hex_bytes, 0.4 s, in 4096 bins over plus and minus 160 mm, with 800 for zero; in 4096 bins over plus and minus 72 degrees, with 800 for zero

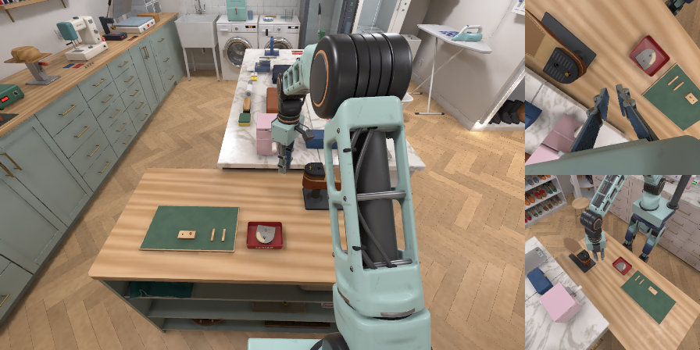R 78 532 599, 1 100 0, -58 1 -81, 20. Base. Camera 765, 0 69 72, 100 0 0

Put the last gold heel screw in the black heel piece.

593B6288F8057F62ACDB1800800800
